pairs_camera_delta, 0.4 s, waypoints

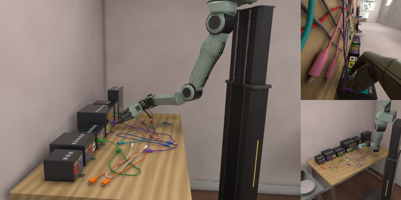R -194 139 1653, -86 50 12, -12 5 -99, 6, tips 20 39 148, 21 74 150, 8 53 90, -14 49 80. Base. Camera 525, 1 -98 -20

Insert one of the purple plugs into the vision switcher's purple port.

position x=+0 y=+7 z=+0 rotation rx=+0.3 ry=-0.3 rz=+0.7 grip=+1 thumb thumb_x=+0 thumb_y=+0 thumb_z=+0 index index_x=+0 index_y=+1 index_z=+0 middle middle_x=+0 middle_y=+0 middle_z=-1 ring ring_x=+0 ring_y=+0 ring_z=-1 | base forward=+0 left=+0 turn_left=+0.0
